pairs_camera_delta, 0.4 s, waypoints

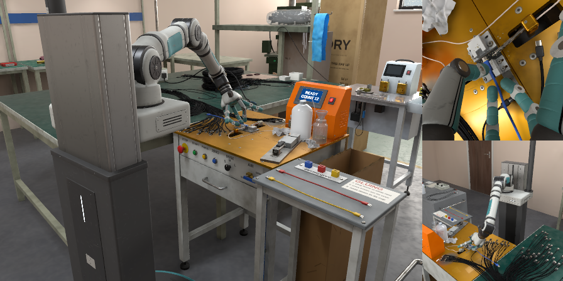R 141 -90 1643, 44 89 -12, -50 35 79, 26, tips 0 -21 147, 113 -37 129, 12 17 146, -13 17 146, -111 -36 131. Base. Camera 1277, -1 -94 -33

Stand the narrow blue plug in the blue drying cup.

position x=+0 y=+5 z=+2 grip=-2 thumb thumb_x=+0 thumb_y=+2 thumb_z=+0 index index_x=+0 index_y=+0 index_z=+0 middle middle_x=-1 middle_y=-1 middle_z=+0 ring ring_x=+1 ring_y=+0 ring_z=+0 little little_x=-3 little_y=-1 little_z=-3 | base forward=-1 left=+0 turn_left=+0.0
